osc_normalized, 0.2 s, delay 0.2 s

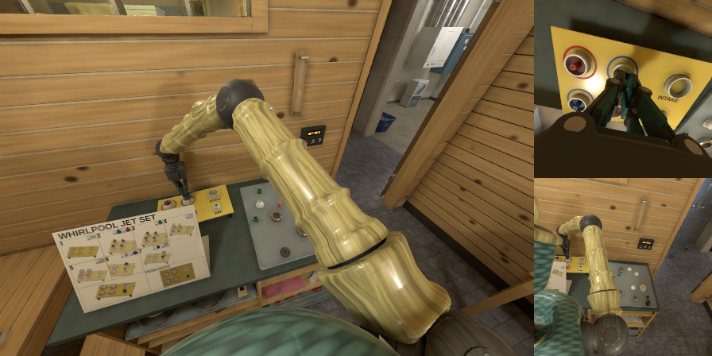R 886 117 137, 0 0 -100, -10 -100 0, 6. Base. Head -22 40. Camera 130 -31 753, 71 -28 -64, -37 -93 0

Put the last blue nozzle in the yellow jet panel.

[0.002, -0.004, -0.003, 0.000, 0.000, 0.000, 1.00, 0.000, 0.000, 0.000, 0.000, 0.000]
